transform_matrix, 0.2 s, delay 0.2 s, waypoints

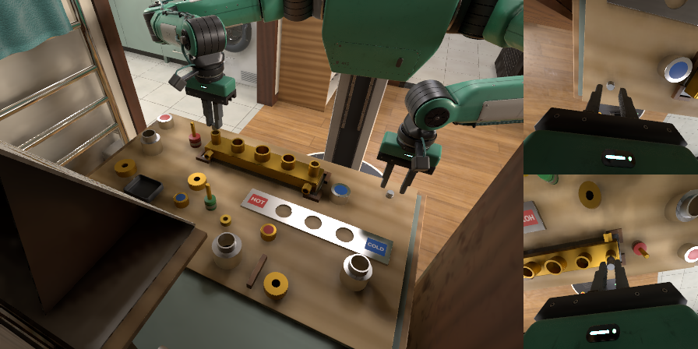R 485 -364 112, 1 0 -100, -17 -99 -1, 15. L 521 86 53, 0 0 -100, -17 -98 0, 31. Camera 1076 -76 560, -69 -19 -70, -27 96 1
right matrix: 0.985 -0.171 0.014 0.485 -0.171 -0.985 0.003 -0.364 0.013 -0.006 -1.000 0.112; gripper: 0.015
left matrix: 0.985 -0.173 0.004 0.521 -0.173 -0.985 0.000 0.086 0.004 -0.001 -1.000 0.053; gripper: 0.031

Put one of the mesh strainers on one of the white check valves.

right matrix: 0.986 -0.164 0.010 0.486 -0.164 -0.987 0.004 -0.364 0.009 -0.005 -1.000 0.104; gripper: 0.008
left matrix: 0.985 -0.173 0.004 0.521 -0.173 -0.985 0.000 0.085 0.004 -0.001 -1.000 0.053
